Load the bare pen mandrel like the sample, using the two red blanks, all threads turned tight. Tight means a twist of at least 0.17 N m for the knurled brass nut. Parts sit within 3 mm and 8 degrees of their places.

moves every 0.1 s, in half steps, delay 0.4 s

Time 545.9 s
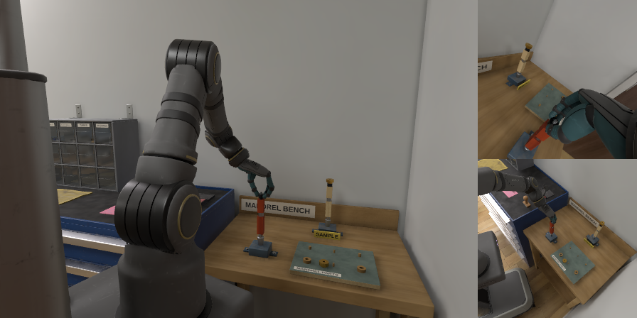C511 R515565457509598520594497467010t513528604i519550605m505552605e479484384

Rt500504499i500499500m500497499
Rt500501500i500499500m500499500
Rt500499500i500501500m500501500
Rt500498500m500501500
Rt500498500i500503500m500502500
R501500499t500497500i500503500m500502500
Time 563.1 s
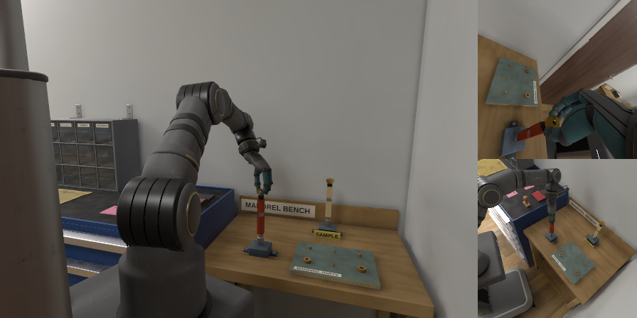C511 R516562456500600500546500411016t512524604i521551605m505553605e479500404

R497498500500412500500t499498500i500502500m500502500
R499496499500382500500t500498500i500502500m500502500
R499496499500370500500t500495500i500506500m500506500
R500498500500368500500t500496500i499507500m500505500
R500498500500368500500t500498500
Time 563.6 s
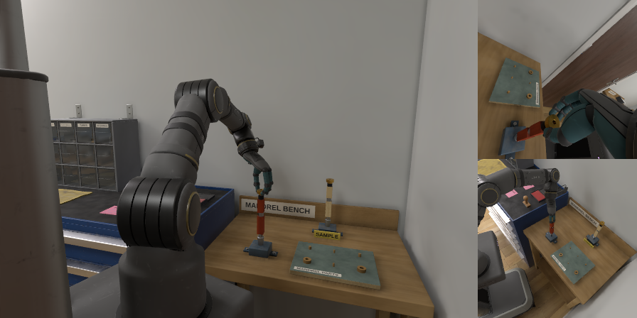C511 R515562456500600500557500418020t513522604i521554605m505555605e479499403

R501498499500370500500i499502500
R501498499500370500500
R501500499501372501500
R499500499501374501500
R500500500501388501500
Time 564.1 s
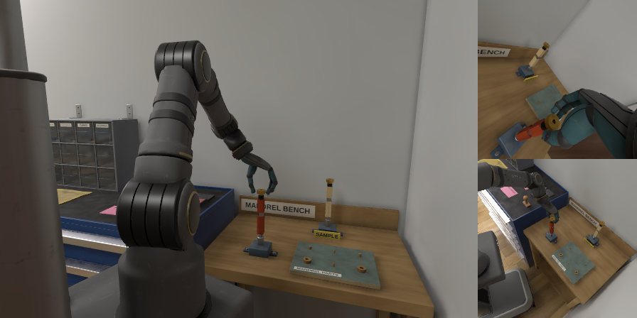C511 R515561456500600500600500497031t512518604i520562605m505561605e474484386

R503498500503404500500
R504498501503418500500
R504498501501422499500
R504498501500420500500
R503498503500416500500
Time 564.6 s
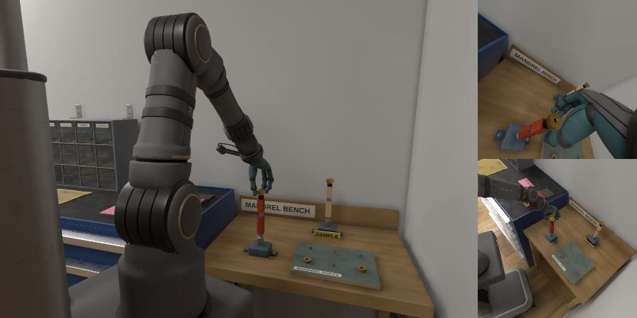C511 R515562456500600499564501577031t512518604i520561605m505561605e476478370

R503498503501408501500
R500498503501392501500e581526511
R501498501501378501500
R501498501501370501500
R503500500501368501500
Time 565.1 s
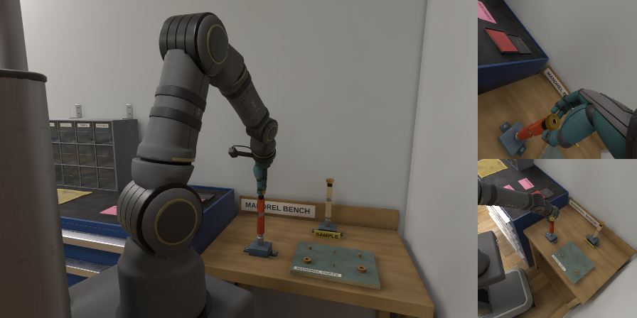C511 R515561456500600499512501599031t512518604i520561605m505561605e482478368

R501500499501368501500
R501502499500368500500
R501502499500370500500
R500502500500370500500
R501500499499370501500
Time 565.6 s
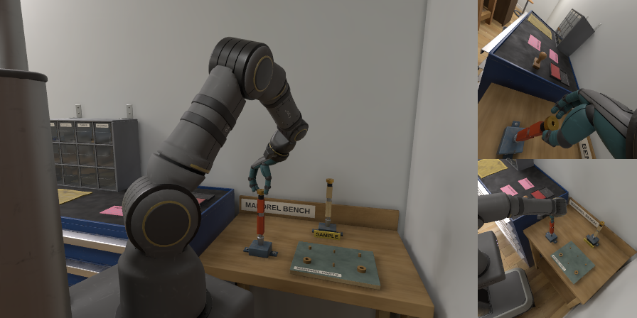C511 R515561456500600500430500572031t512518604i520561605m505561605e500486373

R501498499497390500500
R501498499497430500500
R499498499499468499500
hold
hold
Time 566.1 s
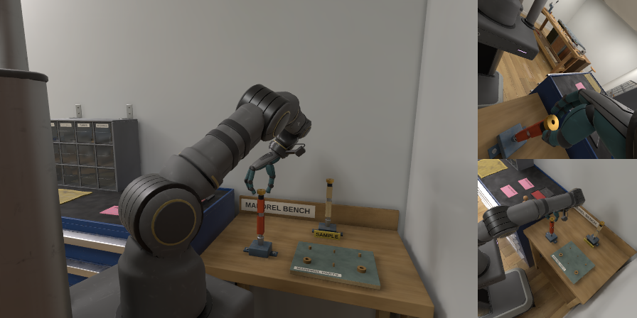C511 R515561456500600501401500484031t512518604i520561605m505561605e511504389

hold
hold
Rt501502500i500498500m500498500
Rt501505500i500495500m500495500
Ri500495500
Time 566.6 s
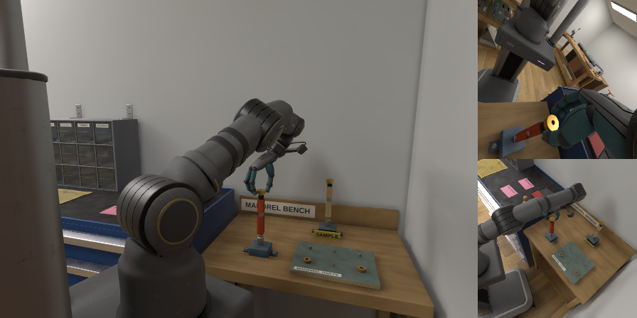C511 R515561456500600500407500463031t512518604i520561605m505561605e509511396

Rt500504500i500495500m500495500
Rt500499500i500495500m500495500
Ri500495500m500495500
Ri500495500m500495500
Rt500503499i500499499m500499499
R503500500t501510498i499497498m500497498
Rt501516496i498494498m500494497
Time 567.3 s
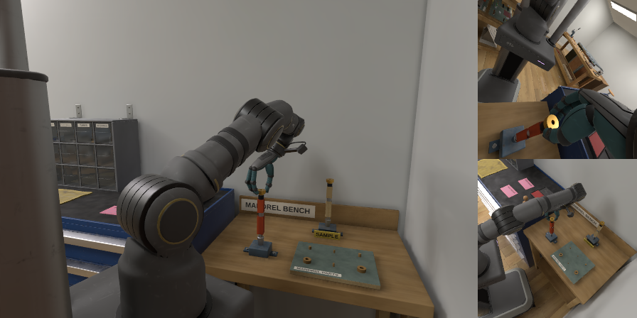C511 R515561456500600500407500463021t513521605i520555605m505555605e509511396

R503500500500504500500t501517496i498492498m500493497
R503498500500540500500t501515496m499492497
R503498500500582500500i499491497
R503498500500616500500
R503498500500630500500m500492497
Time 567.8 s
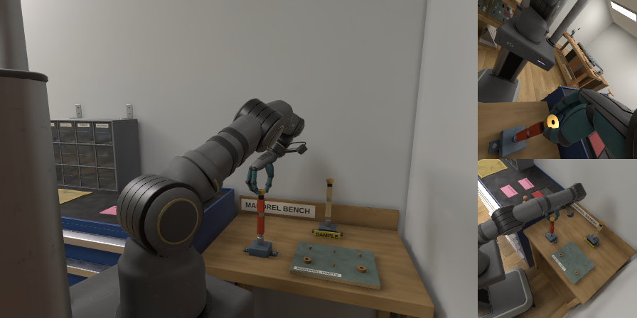C511 R515561456500600500407500463018t513523604i520553605m506553605e509511396

R503498500500632500500
R503498500501634499500
R501500499501632499500
R501500499500632500500
R501500499500632500500
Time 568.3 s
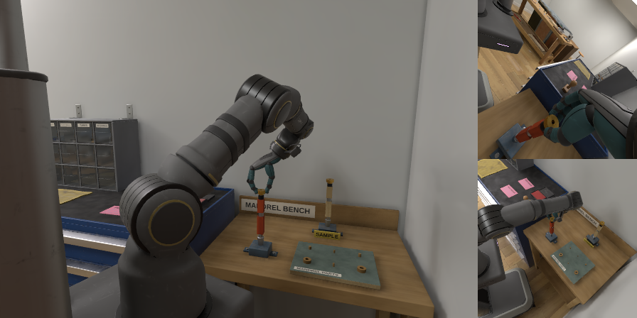C511 R515561456500600500403500526017t512523604i521552605m505552605e510500385

R503500497500630500500
R503500497501620499500
R503500497501606499500
R500500497500594500500
R500500497500586500500
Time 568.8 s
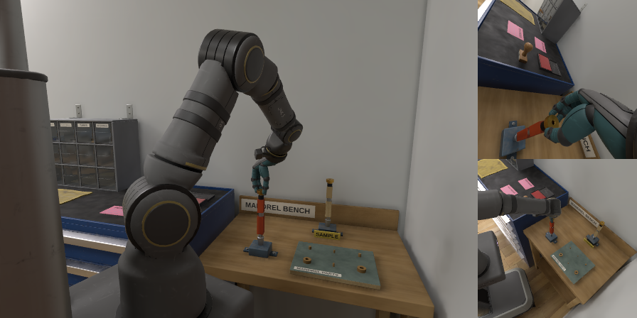C511 R515561456500600499467501594016t511523604i521552605m505552605e496483370

R499500499500582500500e448496514
R499500499500580500500
R499500499499590499500e454504530
R500500500497606497500
R501500501497620497500t504513496
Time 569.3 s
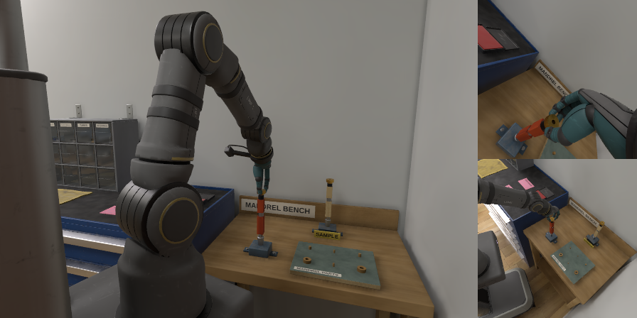C511 R516562456499600500540501592016t512524604i521553605m505553605e480478368

R501500501499628496500
R501498501499632496500
R500500500499632496500
R500500500497632497500
R500500500497632497500
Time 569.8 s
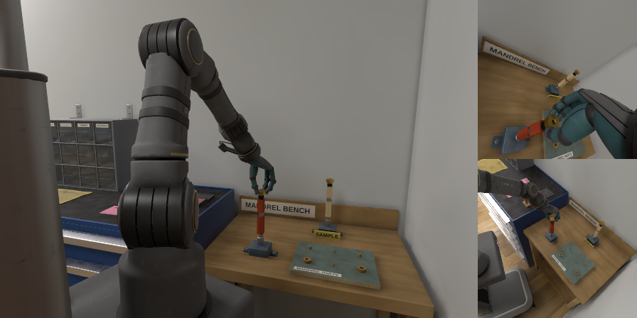C511 R516562456498600500590502543016t512524604i521553605m505553605e472479374

R501500501497632500500
R501500501497632500500
R500500503497604500500
R500500503497562500500
hold
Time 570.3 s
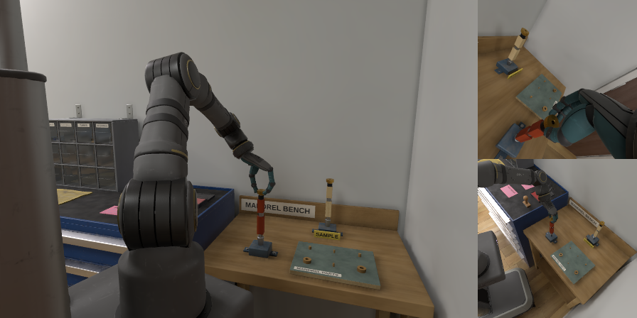C511 R516562456500600501587500450017t512523604i521552605m505552605e468489393

hold
hold
Rt503510498i498494498m500495498
R500498503499490501500t501503499i499498499m500498499
R500498503500454500500t500499500i500501500m500501500
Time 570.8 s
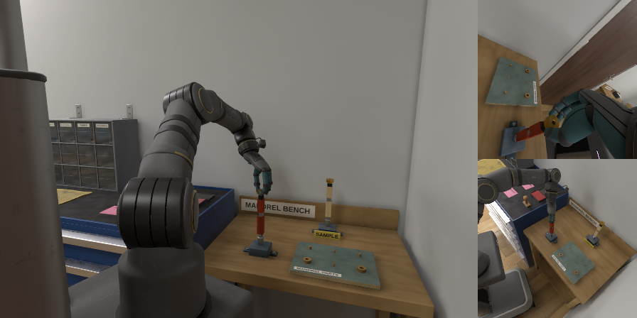C511 R516562456500600500547500412016t512523604i521552605m505552605e473502406

R500498503500412500500t500499500i500501500m500501500
R500498503499382499500t500498500i500502500m500501500
R499498501499370499500t500497500i500502500m500501500
R500498500499368499500t500494500i500507500m500506500
R499498499500366500500t501495500m500507499
R500500500500368500500t501498500
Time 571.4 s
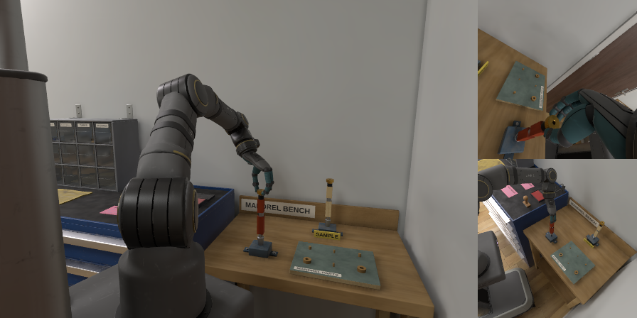C511 R516562456500600500576501435021t512521604i521554605m505555605e469494400

R499500499500368500500m501502500
R500502500500372500500
R499500499501374501500
R501500499501388501500
R503498500501404501500
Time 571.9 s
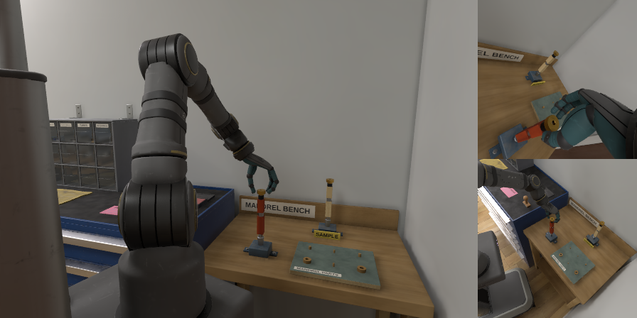C511 R515561456500600500599500516032t512517604i521561605m505561605e469482383

R504498501501416499500e541498478
R504498501500420500500
R504498501500416500500
R503498503501414501500
R501498504501406501500
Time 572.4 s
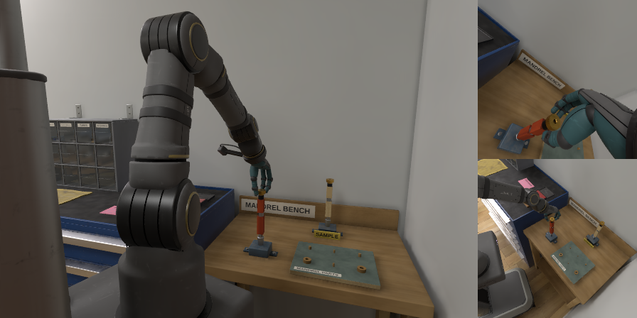C511 R515562456500600499555501584032t512517604i521561605m506561605e474477370

R500498503501392501500
R501498501501378501500
R501498501501370501500
R503500500501368501500
R503500500501368501500
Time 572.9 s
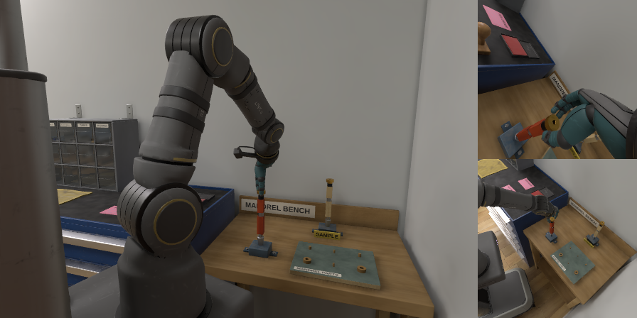C511 R515562456501600499497501600032t512517604i521561605m506561605e484479369

R503502497501368501500
R501502499500368500500
R501500499500370500500
R500500500499370499500
R501500499497394500500
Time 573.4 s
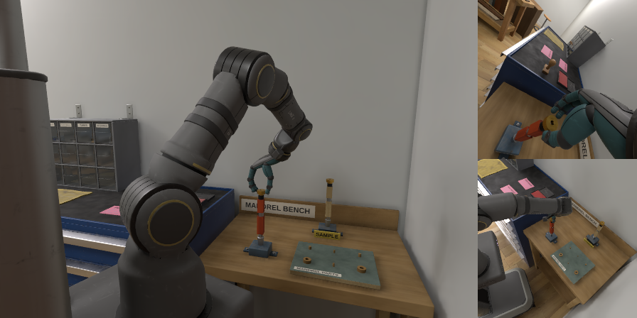C511 R515561457500600501417500556032t512517604i521561605m506561605e502489377

R499500499497434500500
hold
hold
R501498499
R501498499500500500500
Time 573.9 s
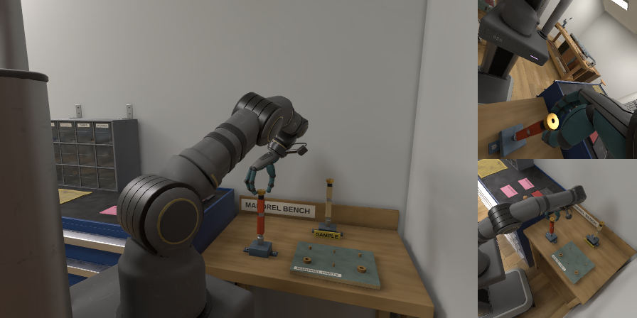C511 R516562456500600500405500470032t512517604i521561605m506561605e508508395

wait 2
Rt500505500i499495500m500495500
hold
Rm500495500
Rt500503500i500495500m500495500
Rt500503500m500495500
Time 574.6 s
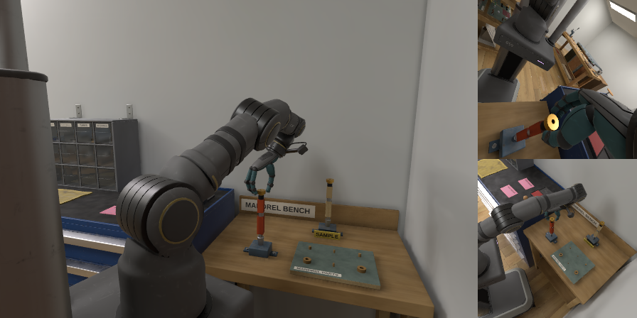C511 R515561456500600500407499464031t512517604i521561605m506561605e507510397

Ri500495500m500495500
Rt501500500i500499500m500499500
Rt501506499i499497499m499497499
Rt501512497i499494498m499495497
Rt501516495i499492497m499493496
R501500499500522500500
